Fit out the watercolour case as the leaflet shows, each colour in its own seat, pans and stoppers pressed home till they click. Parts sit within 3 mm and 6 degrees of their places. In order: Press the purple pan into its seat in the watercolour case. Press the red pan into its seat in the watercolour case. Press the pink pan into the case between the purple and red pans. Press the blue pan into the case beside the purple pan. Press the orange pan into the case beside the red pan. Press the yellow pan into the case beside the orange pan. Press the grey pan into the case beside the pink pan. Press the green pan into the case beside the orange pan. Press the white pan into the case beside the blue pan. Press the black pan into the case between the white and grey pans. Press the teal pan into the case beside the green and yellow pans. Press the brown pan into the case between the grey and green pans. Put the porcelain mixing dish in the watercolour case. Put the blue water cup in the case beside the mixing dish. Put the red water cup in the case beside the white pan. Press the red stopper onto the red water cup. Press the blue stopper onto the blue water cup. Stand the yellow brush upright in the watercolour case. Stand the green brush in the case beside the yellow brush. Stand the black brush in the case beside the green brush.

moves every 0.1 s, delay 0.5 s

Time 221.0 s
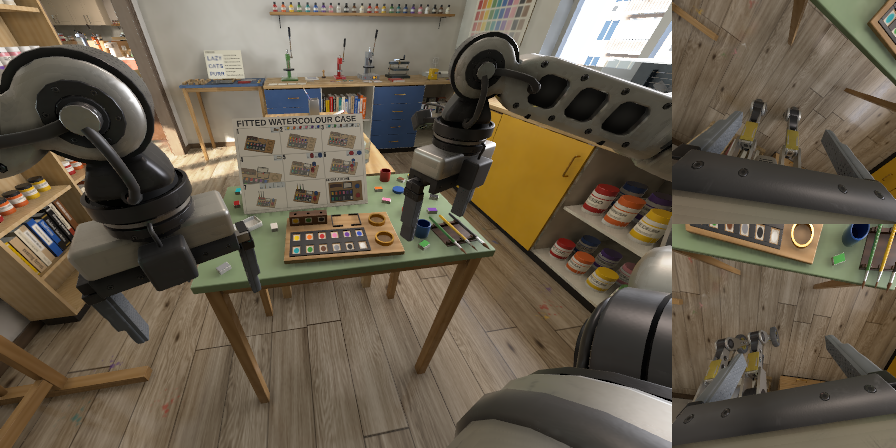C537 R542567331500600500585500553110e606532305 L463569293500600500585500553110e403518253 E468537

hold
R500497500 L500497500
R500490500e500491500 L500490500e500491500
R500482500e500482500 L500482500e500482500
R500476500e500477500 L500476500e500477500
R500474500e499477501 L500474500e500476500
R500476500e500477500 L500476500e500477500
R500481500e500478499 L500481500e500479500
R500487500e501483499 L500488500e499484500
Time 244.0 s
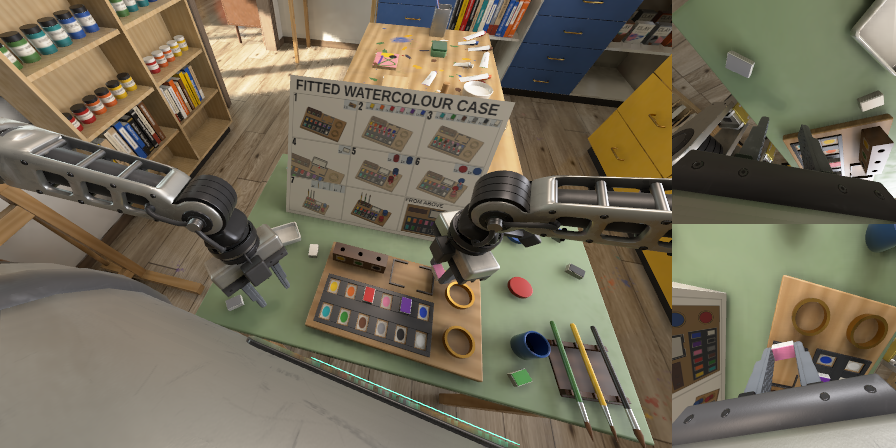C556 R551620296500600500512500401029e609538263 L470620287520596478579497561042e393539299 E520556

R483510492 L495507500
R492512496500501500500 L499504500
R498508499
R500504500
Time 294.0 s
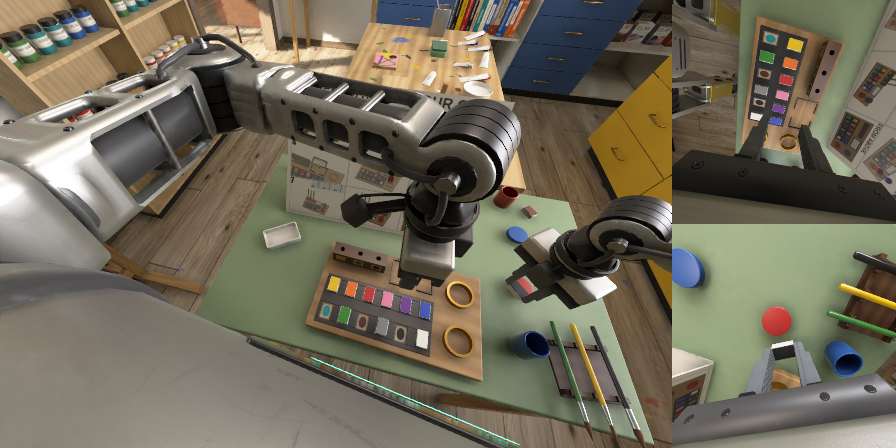C556 R586621287500600500535500406029e626538234 L527591289504600499527500596042e463544325 E520556

R449498484500519500500 L469481550500498499500
R457502486500512500500 L469481550500499498500
R465506489500506501500 L469481550500499498500
R478510493 L469481550500498498500
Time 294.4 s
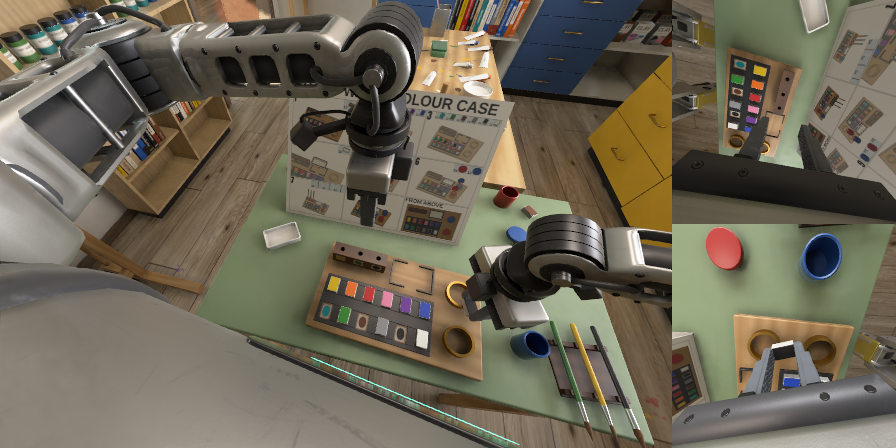C556 R560619279500600500499500400029e620542246 L514583311507600498525500597042e440539326 E520556

R490512496 L469481550
R497509499 L469480551500499499500
R499504500 L469480551500499498500
R500501500 L469481551
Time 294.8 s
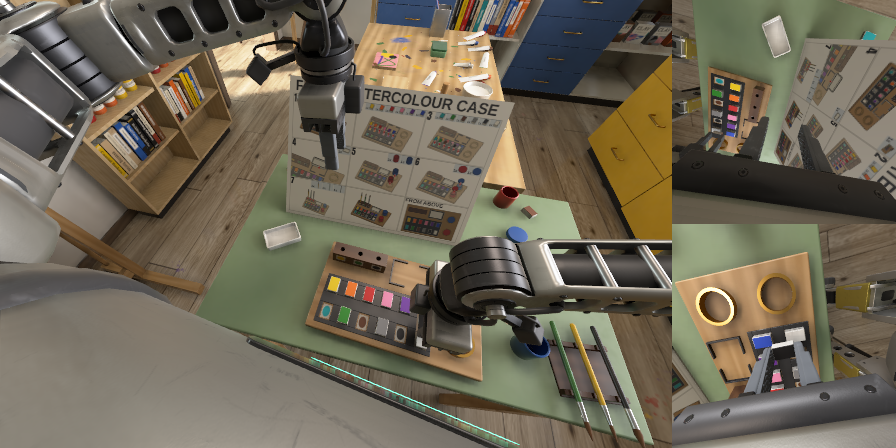C556 R538618272501600500473500404029e608550262 L501574333509600498523500597042e426535323 E520556

R500501500 L469484550500498499500
L470494549500498499500
L473508546501499498500
L482532532501499499500
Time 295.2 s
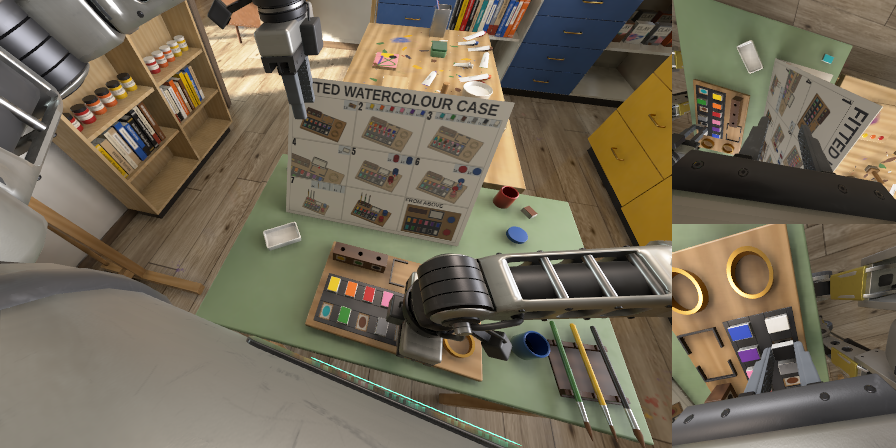C556 R531623270500600500471500404029e603555265 L487566355512599497521500598042e421532321 E520556

L492553516500498499500
L498563505500499499500
L500564501501499498500
L501563500501499498500
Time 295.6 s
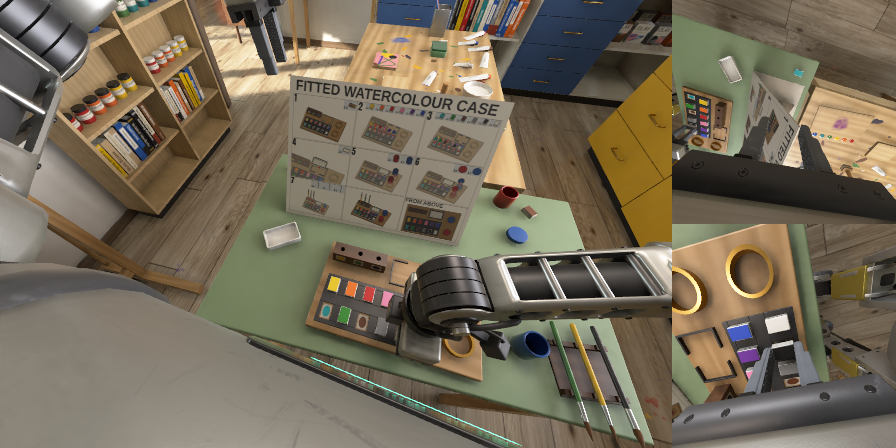C556 R531623270500600500471500404029e603556265 L474560376515599496519501598042e425528323 E520556

L501562500500498498500
L501559500
L501556500
L500547500
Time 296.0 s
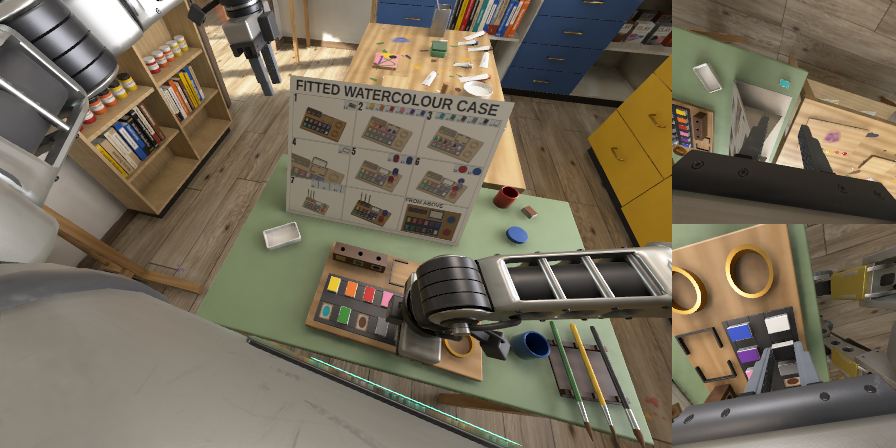C556 R531623270500600500471500404029e603556265 L469579385518598496518501598042e427535323 E520556

L500538500
L500528500
L500519500
L500510500
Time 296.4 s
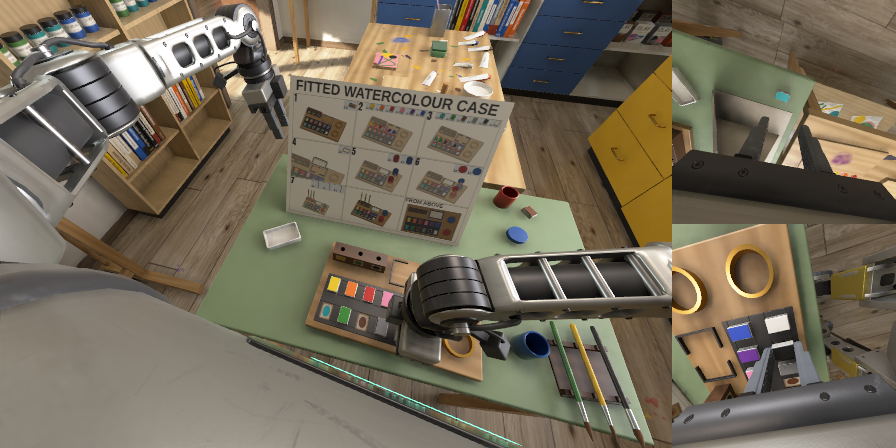C556 R531623270500600500471500404029e603556265 L469605385520598497516500599042e427546322 E520556

L500504500
hold
L500501500
hold
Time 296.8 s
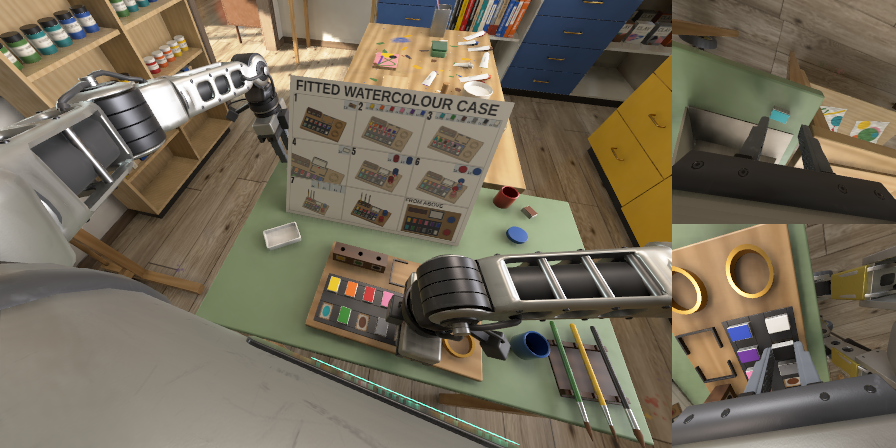C556 R531623270500600500471500404029e603556265 L469622385520598497516500599042e432553321 E520556

hold
hold
R501503500 L501501498500505499500
R501506501 L502502496500510499500
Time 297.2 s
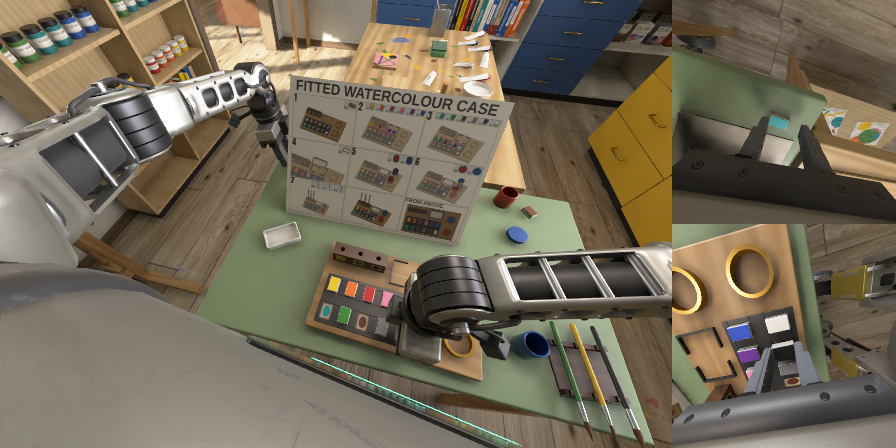C556 R531623270500600500471500404029e603556265 L469625385520598497516500599042e433555321 E520556

R500507501 L503502495500511500500
R500507500 L503502496500509500500
R500505500 L502506497500505500500
L502510498
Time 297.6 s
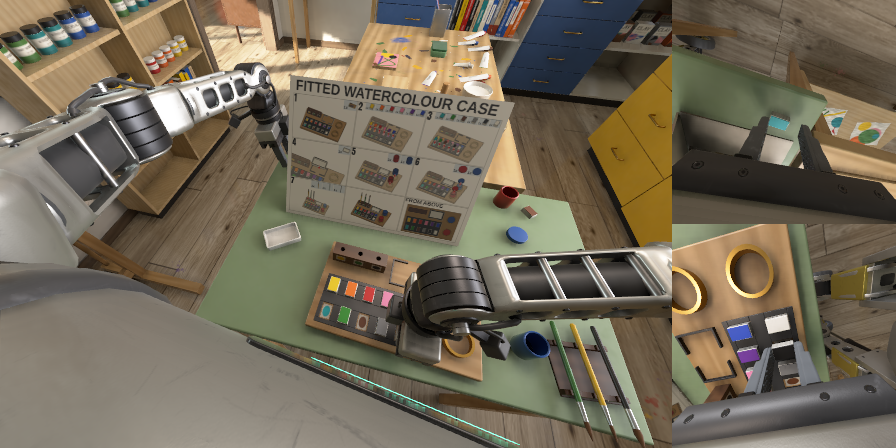C556 R531623270500600500471500404029e603556265 L469625385520598497516500599042e433555321 E520556

L502510500
L501507501
L501503500
L501501500
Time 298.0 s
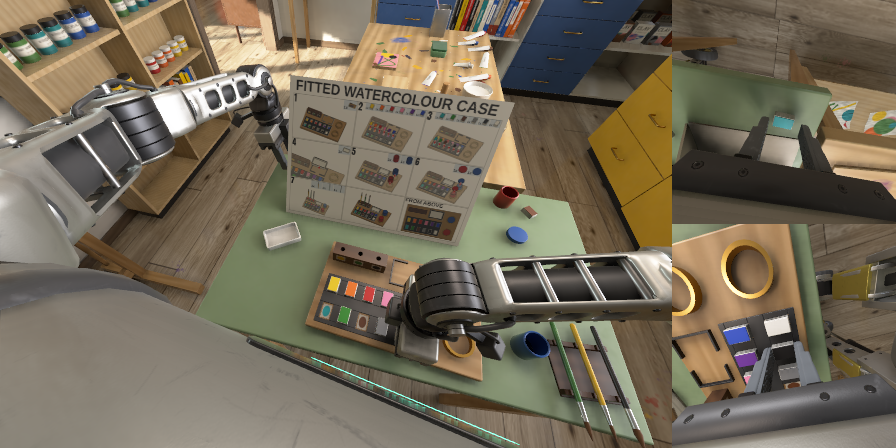C556 R532626270499600500471500404029e602557265 L470626383520598494530499595042e433555321 E520556

hold
hold
hold
R501507500 L500500500
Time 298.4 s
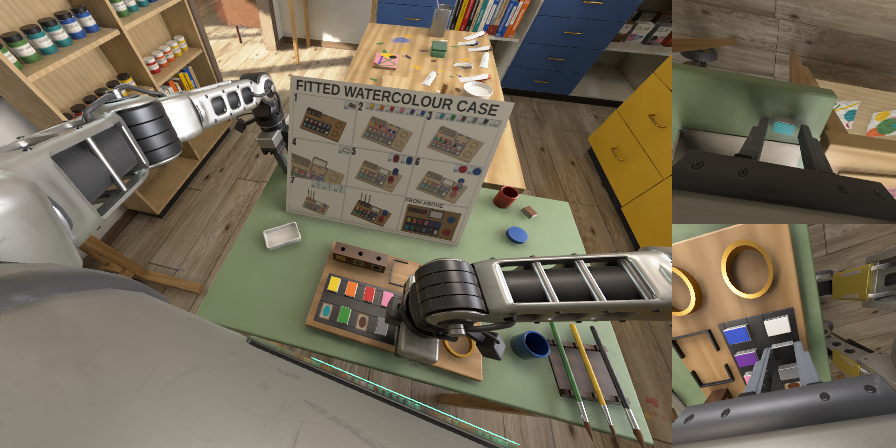C556 R532626270499600500471500404029e602557265 L471630383520598494531500595042e435557321 E520556

R501511500
R501506500
R501501500
R501499500
R501498501
hold
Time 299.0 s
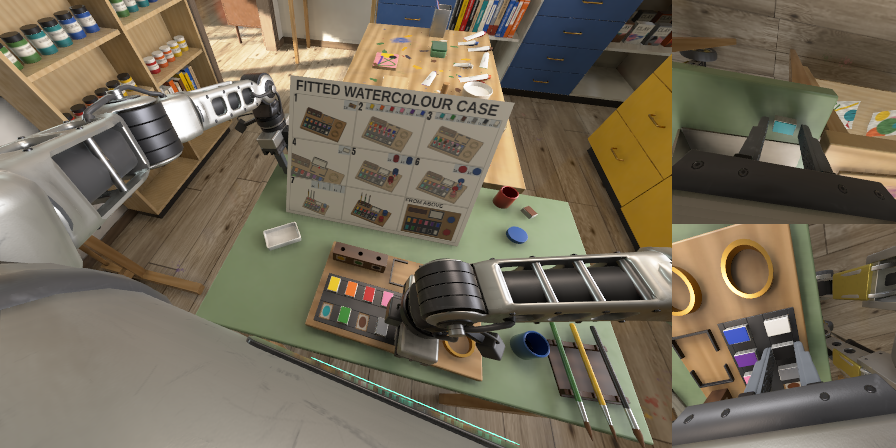C556 R532626271499600500471500404029e603557265 L471630383520598494531499595042e436557321 E520556

L500500500
hold
hold
R501498500500500499510 L500500500500501500460
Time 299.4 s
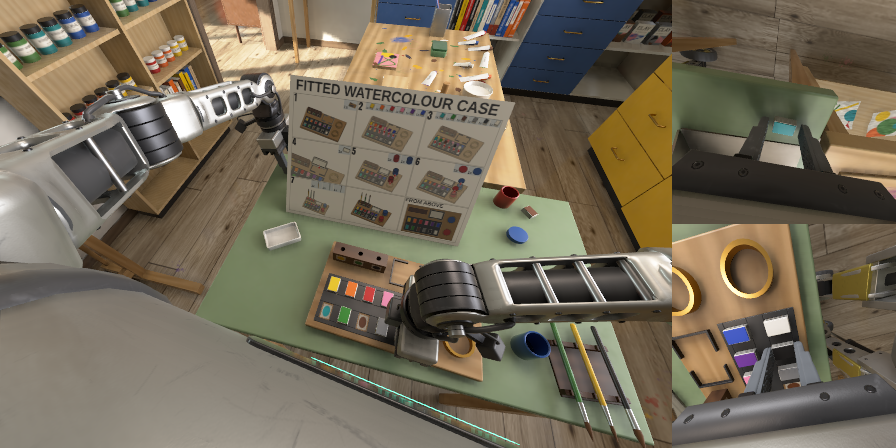C556 R531626270499600500471500404029e602557264 L471630383520598494531500595042e436557321 E520556

L500500500500501500460
L500500500500500500460
L500500500500500500490
L500501500500500500490
L500500500500500500490
R501494501 L501494502
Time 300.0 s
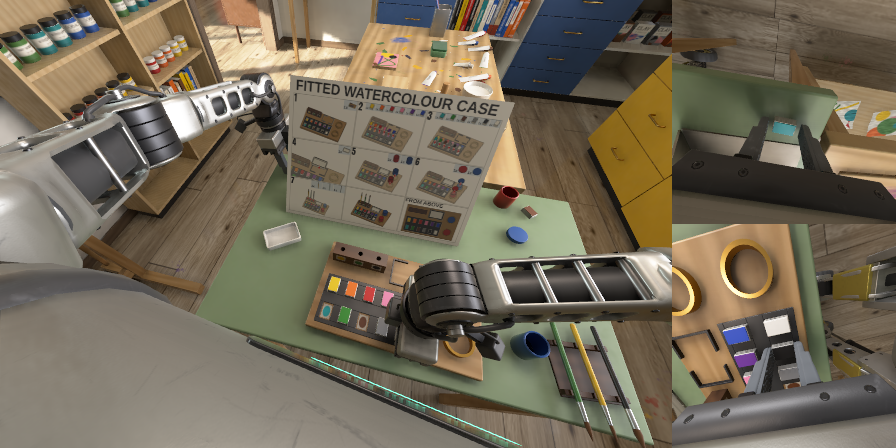C556 R532626270500600500471500404039e602557264 L471630383520598494531500595030e436557321 E520556

R502483503 L502484506
R512478510500499500500 L503470510
R527480521500497499500 L503457513
R540487531500495497503 L497447512500499500500
R547495536500491494500 L489443506499498500500
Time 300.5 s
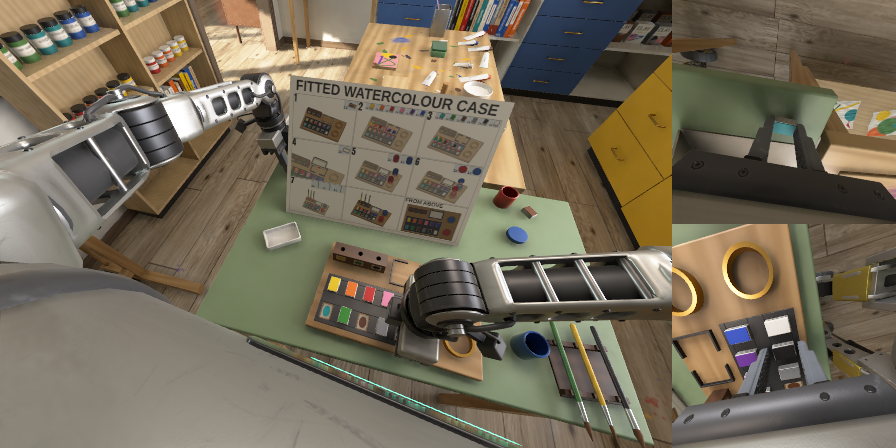C556 R532625270500600500471500404039e602557265 L471630383520598494531500595029e436557321 E520556

R547501536500489493500e513481490 L485451494
R543503533500489494500 L489469478
R540502531501490494500 L493483465
R541502531501490494500 L496491455500500500500
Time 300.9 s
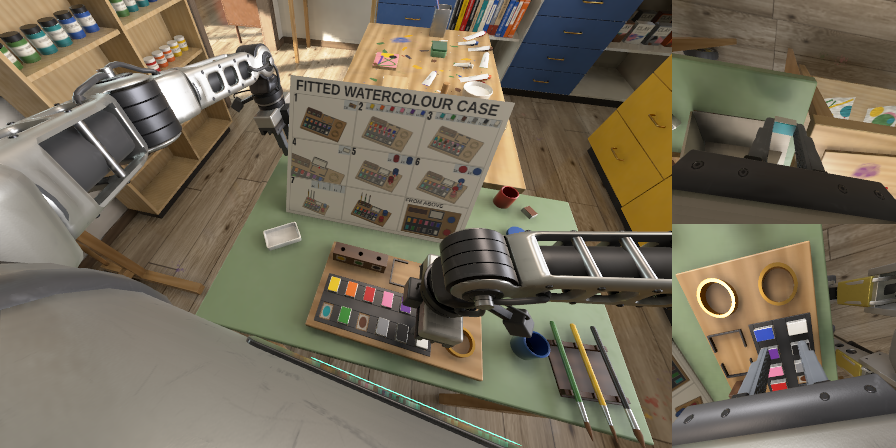C556 R540617277501600500474500403040e607550263 L472615387520598494531499595029e437551323 E520556

R544502534501489493500 L498496447
R546503537500489493500 L498498441499501500500e458496473
R548503539501488492500 L498499438e463494473
R549502539501487492500 L498499437e466492472
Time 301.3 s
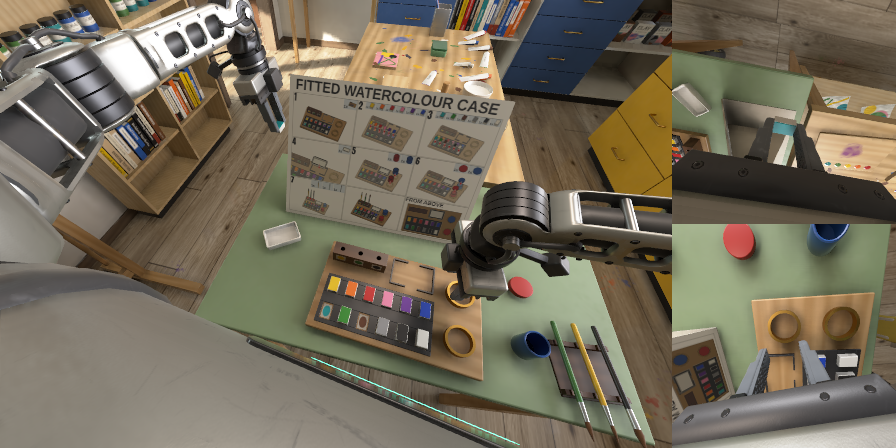C556 R559617291510600501489502401042e614542257 L467597382520598494530500596029e426543322 E520556

R550502539501487493500 L499499436
R549502539501488493500 L504502438499501499500
R549503539501488492500 L510508441
R547503538501488493500 L519514445
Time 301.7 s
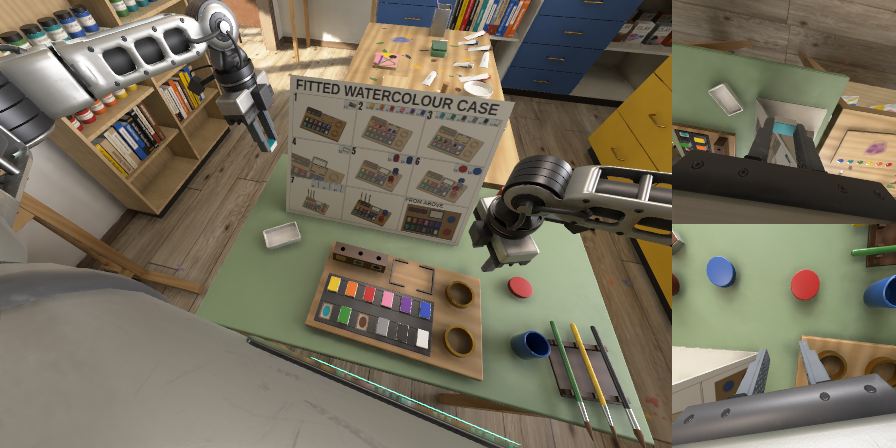C556 R578618306519598504505503400042e615539256 L465595360519598495530499595029e407543312 E520556

R544503536500489494500 L528519448499500500500
R538505531500493495500 L533521450
R530506525501496497500 L533522451499499500500
R520508517 L533522452
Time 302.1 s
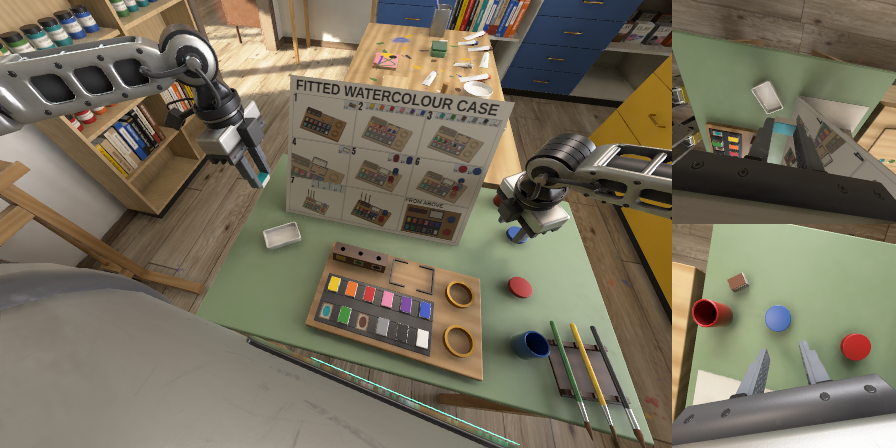C556 R600619323529595509523502403042e614538258 L466595334520598495531499595029e394539301 E520556

R511510510 L532522452e530526520
R504509505 L531520453
R501505502 L529519456500499499500
R499502501 L524519463
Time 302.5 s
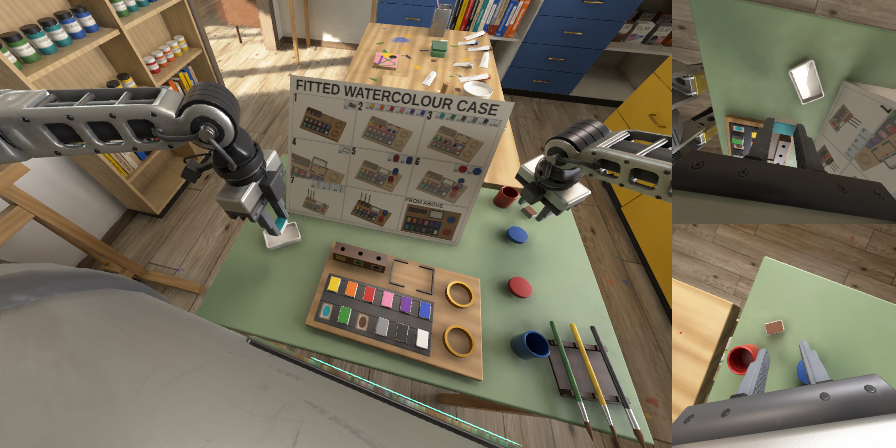C556 R618620337535593512536499407042e609541263 L477603311519598494531500595029e395543301 E520556

L518519472
L511518484
L504517494
L500512499
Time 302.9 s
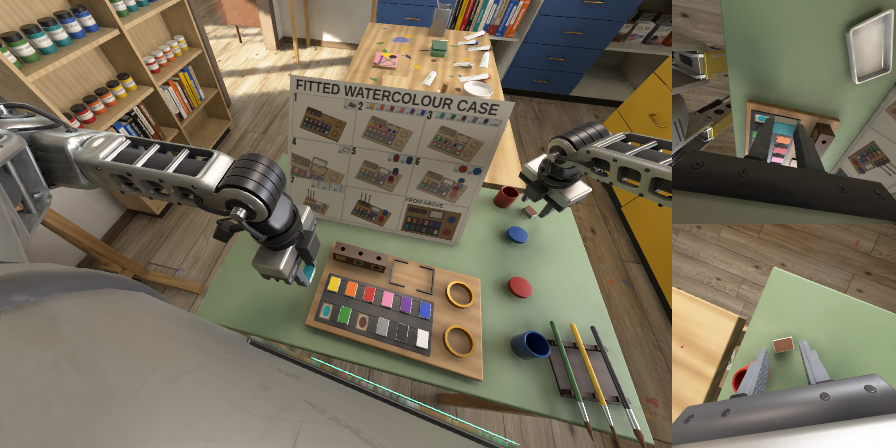C556 R623624340535593514537500407042e605545266 L491612291519598494530500595029e407554309 E520556

L500506501
hold
hold
hold
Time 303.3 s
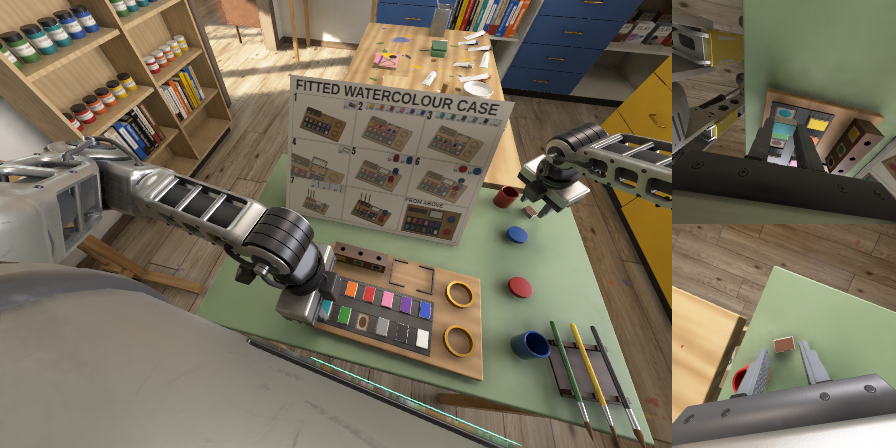C556 R622624341535593514537500407042e605545267 L497620281520598494529500596029e419566311 E520556

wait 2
R502507501 L500503500
R503512502 L500506500
R503513502 L500508500
R502508502 L500507500
R501504501 L500504500
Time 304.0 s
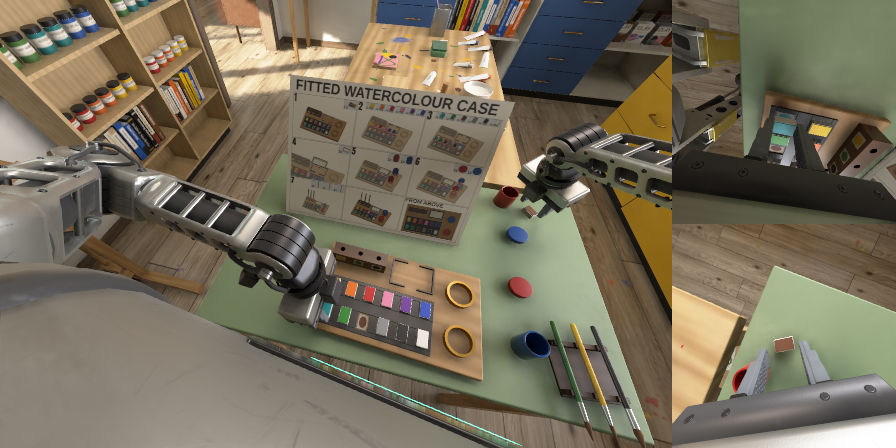C556 R622624341535593514537500407042e605545267 L497623281520598494529500596029e419567310 E520556

R501502500
L500502500
hold
hold
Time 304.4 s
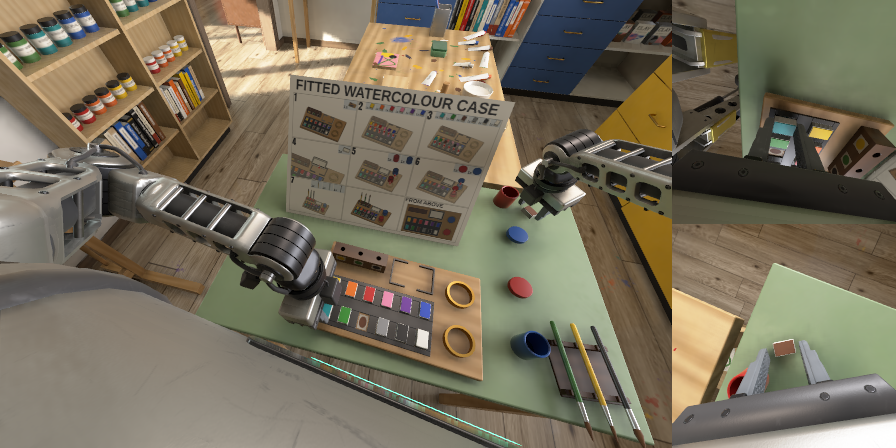C556 R623628341535593514537500407042e603548268 L497625281520598494529500596029e419568309 E520556

L500507500
L501510499
L500506500
L500501500
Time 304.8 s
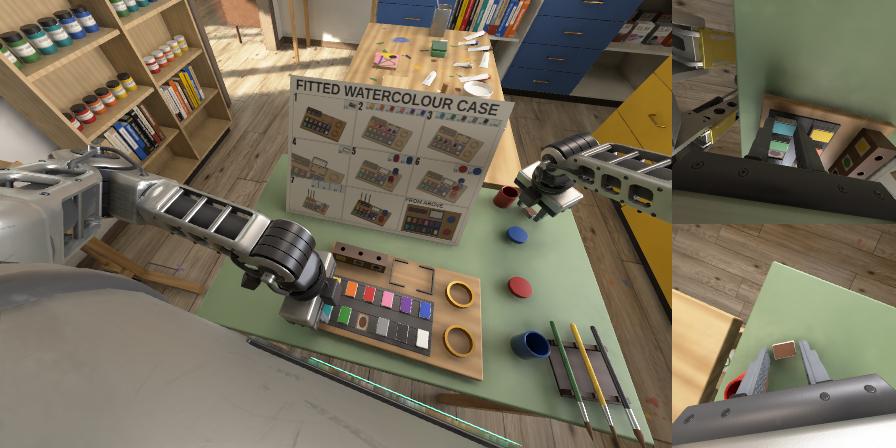C556 R624629341535593514537500407042e602548268 L497626281520598494529500596029e418568309 E520556

L500499500
L500498500
hold
hold
R500500500500500500460 L500498500500500500510
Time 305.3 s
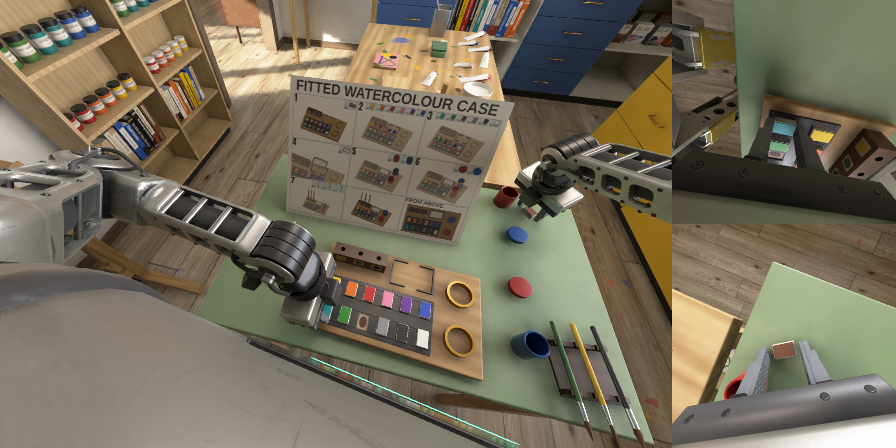C556 R624629341535593514537500407042e602548268 L497626281520598494529500596029e418568309 E520556

R500500500500500500460
R500500500500500500467
hold
hold
hold
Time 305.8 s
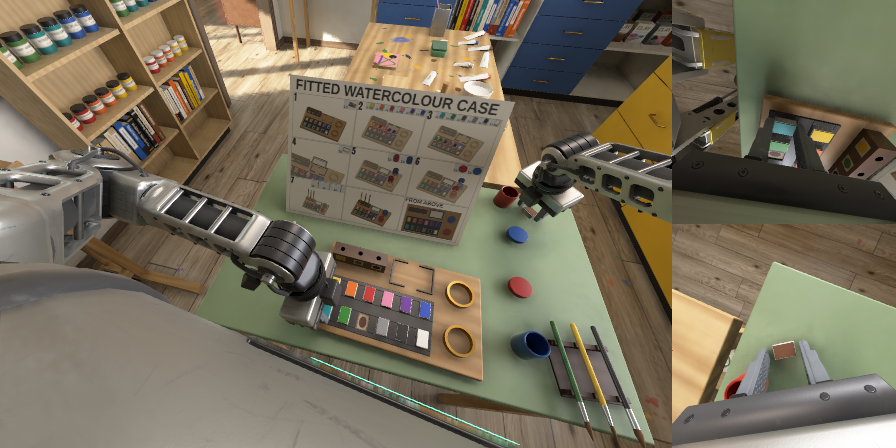C556 R624629341535593514537500407042e602548268 L497626281520598494529500596029e418568309 E520556

R499498500 L500499500
R497489498 L499490502
R494478494 L496481505500499500500
R482476483500502500500 L489480516500495502500
R467480471500504500500 L482484529500490504525
R457488463499507500500e516482485 L476493540499483506500
